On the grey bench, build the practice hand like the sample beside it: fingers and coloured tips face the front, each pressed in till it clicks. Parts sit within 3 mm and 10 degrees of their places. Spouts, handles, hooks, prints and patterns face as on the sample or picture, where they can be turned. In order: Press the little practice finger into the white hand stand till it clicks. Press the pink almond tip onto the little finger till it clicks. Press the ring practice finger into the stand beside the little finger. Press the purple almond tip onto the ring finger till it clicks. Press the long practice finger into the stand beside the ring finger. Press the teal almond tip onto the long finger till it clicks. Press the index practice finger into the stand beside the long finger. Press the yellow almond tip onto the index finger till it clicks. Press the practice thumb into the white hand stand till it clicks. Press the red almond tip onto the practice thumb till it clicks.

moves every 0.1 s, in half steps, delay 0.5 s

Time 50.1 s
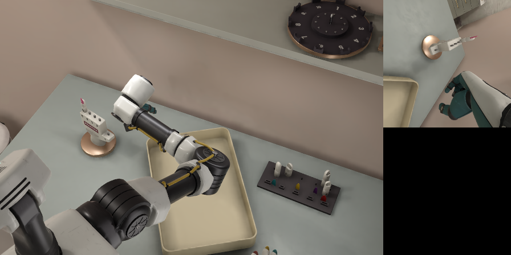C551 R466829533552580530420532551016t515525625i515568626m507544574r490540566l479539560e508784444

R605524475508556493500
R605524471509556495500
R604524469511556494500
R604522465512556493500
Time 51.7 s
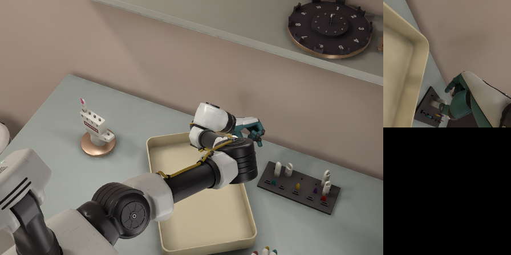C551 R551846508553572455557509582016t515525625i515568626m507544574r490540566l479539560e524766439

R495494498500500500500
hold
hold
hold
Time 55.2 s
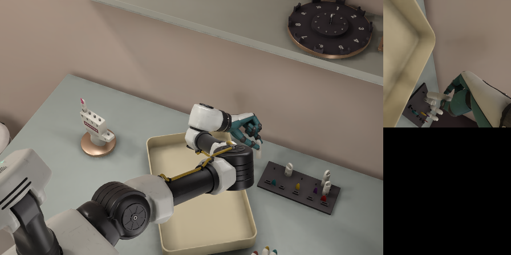C551 R547840511572556458539518590003t515534624i516559626m507544565r490541558l479540553e523771438

R389474530475446509500
R390476528479446511500
R390482523480448513500
R390484519481446515500
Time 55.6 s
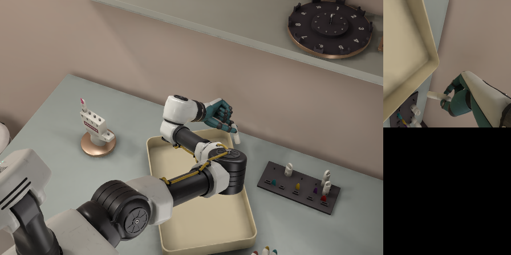C551 R528832520585546476507536593003t515533624i516559626m507544563r490542556l478541551e519777439

R389482517483446516500
R391482513486446517500
R391482509487446518500
R393482503487444518500
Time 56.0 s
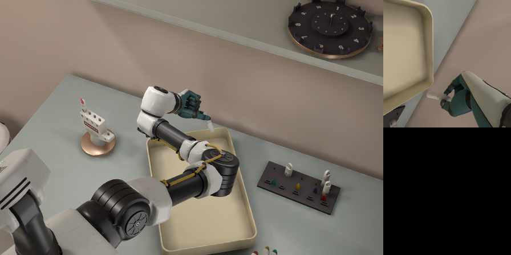C551 R506828527587549500472550582003t515534624i516559626m507545562r490543556l478542551e514781441

R394480501490444519500
R397480499492446518500
R398478496493444520500
R401478494492444518500
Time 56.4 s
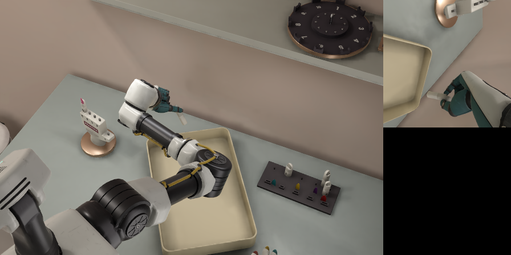C551 R484825532576559525439553559003t515534624i516559626m507545562r490543556l478542551e509785443

R405476492493444517500
R412478493493444517500
R420478495493444517500
R430482497492444518500
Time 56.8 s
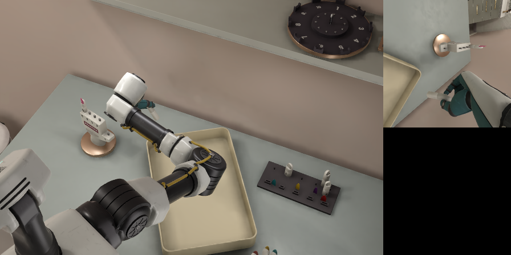C551 R462822533554570546416547527003t515534624i516559626m507545562r490543556l478542551e505786445

R438484499492444518500
R448486501492444518500
R454484500493446520500
R459484499492446523500
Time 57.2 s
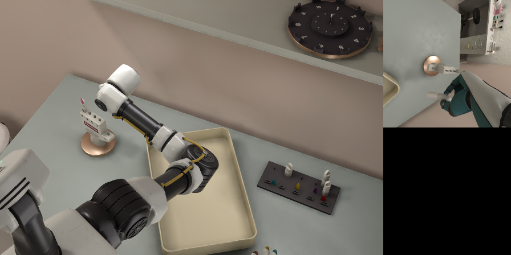C551 R442819532525577558408537490003t515534624i516559626m507545562r490543556l478542551e500787448

R462482498494446526500
R466482496496452530500
R470484496498458530500
R477494499500468525500
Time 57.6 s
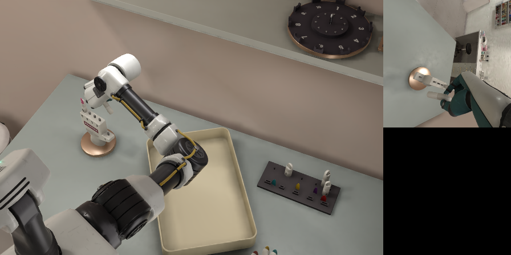C551 R429816532492582557415524453003t515534624i516559626m507545562r490543556l478542551e493786452

R486506503502478517500
R493512504502490508500
R498506501500496504500
hold
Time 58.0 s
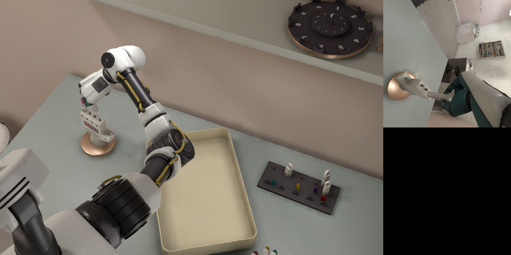C551 R420813532458579545434507425003t515534624i516559626m507545562r490543556l478542551e485783458

hold
hold
hold
hold
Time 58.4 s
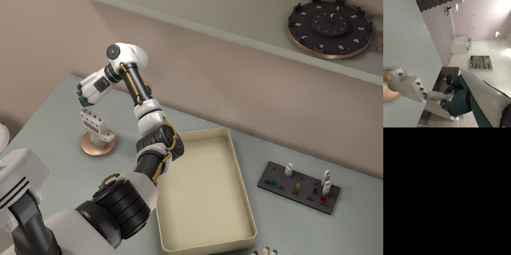C551 R417815533444574539444501417003t515534624i516559626m507545562r490543556l478542551e478782460

R503498496
hold
R503498496t503512497
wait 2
R500496496
